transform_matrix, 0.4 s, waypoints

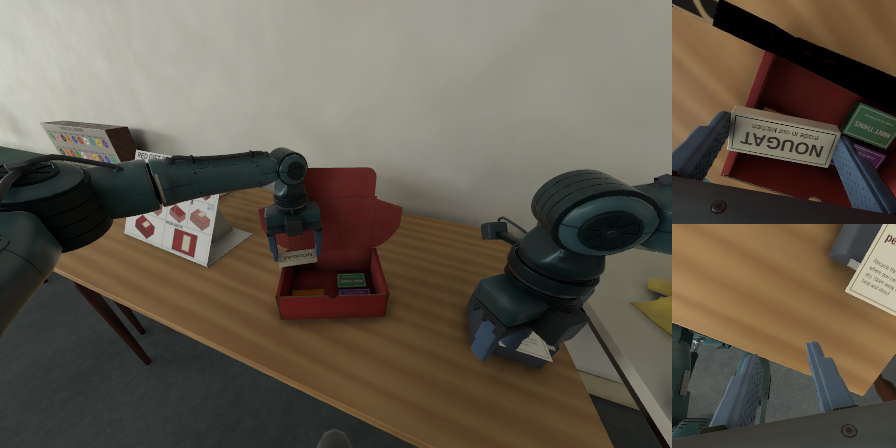R 294 -222 940, 0 0 -100, 26 -97 0, 39. L 540 89 902, 0 0 -100, 19 -98 0, 88. Base. Camera 119 -1 1245, 85 0 -53, -1 -100 0
right matrix: 0.965 0.262 0.005 0.294 0.262 -0.965 0.001 -0.222 0.005 0.001 -1.000 0.940; gripper: 0.039
left matrix: 0.981 0.194 -0.004 0.540 0.194 -0.981 -0.002 0.089 -0.005 0.001 -1.000 0.902; gripper: 0.088
base: 0.000 0.000 0.000

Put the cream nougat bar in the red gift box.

right matrix: 0.965 0.262 0.004 0.293 0.262 -0.965 0.002 -0.221 0.004 -0.001 -1.000 0.940
left matrix: 0.999 0.038 0.005 0.555 0.038 -0.999 -0.005 0.055 0.005 0.005 -1.000 0.841; gripper: 0.084
